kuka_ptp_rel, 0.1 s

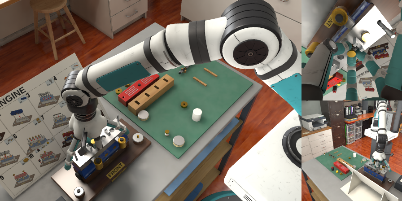R joints -42 39 86 0 54 46, 513 409 156, 1 0 -100, 100 -7 1, 12, tips 0 -14 147, 101 -33 138, 8 11 147, -9 12 147, -101 -33 138. Torso joints 757. Base. Camera 43 588 951, 47 -41 -78, -65 -76 1

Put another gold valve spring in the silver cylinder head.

PTP_REL {A1 -0.01, A2 0.17, A3 0.05, A4 0.00, A5 -0.22, A6 0.01}
GRIP(0.0)
